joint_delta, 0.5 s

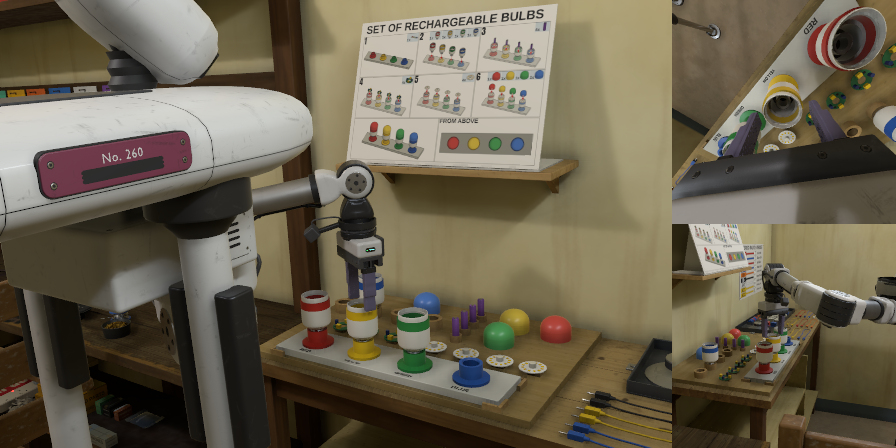R joints -66 96 77 116 79 99 162, 664 52 945, 0 0 -100, 56 83 0, 68. Torso joints 581. Base. Camera -325 -634 1378, 78 58 -23, 58 -81 -6

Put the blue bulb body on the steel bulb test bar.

R511517489382562459478500 B500500500
